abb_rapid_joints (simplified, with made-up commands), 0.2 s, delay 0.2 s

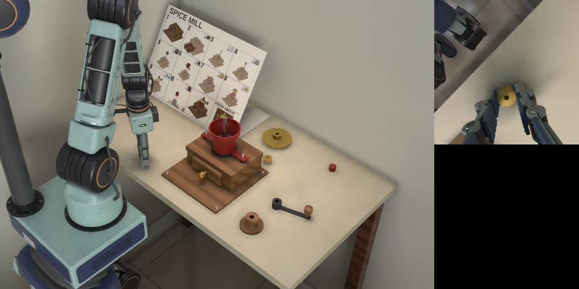R joints -15 22 18 135 -17 24 77, 317 170 28, 0 -1 -100, 49 87 0, 25. Torso joints 319. Base. Camera -498 -915 1240, 54 52 -66, 70 -72 0
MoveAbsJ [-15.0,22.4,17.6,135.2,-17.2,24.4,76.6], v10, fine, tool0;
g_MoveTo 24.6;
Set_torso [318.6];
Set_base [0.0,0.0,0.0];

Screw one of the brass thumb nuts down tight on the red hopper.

MoveAbsJ [-10.6,16.3,19.6,133.4,-11.0,31.8,74.0], v200, fine, tool0;
g_MoveTo 0.0;
